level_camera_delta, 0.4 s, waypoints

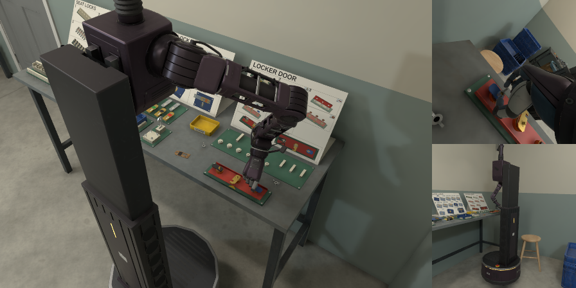R 143 961 804, 0 100 0, -38 0 -93, 16, tips 15 19 91, 15 58 91, 5 38 54, -8 34 49, -18 34 44. Base. Camera 1803, 0 68 73, 100 0 0

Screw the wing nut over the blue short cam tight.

R500499499500427499503t499499500i500503500m500499505r500499503l500498503 B500500500
